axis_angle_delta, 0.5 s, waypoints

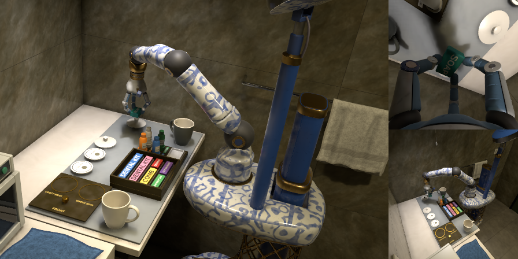R 551 -199 971, 1 1 -100, 100 1 1, 44, tips 0 -33 147, 23 16 145, -23 16 145. Base. Camera -69 1313 1798, 19 -85 -48, -95 -28 11

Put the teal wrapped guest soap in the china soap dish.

position: -15.3 7.2 4.6; rotation: 0.52 0.70 -0.50 0.9; gripper: 2.9; thumb: 0.0 1.0 -0.3; index: -0.3 -0.6 -0.2; middle: 0.3 -0.6 -0.2
base: 0.0 0.0 0.0
